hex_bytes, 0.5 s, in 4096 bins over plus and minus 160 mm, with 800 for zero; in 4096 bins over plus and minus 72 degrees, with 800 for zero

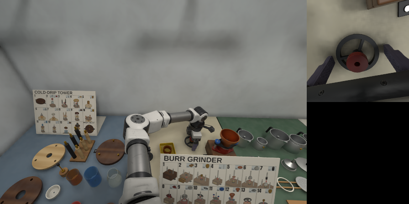R 238 686 515, 0 100 1, -4 1 -100, 104. Base. Camera 1483, 0 60 80, 100 0 0

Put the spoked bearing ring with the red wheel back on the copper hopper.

800800800800800800502800800800
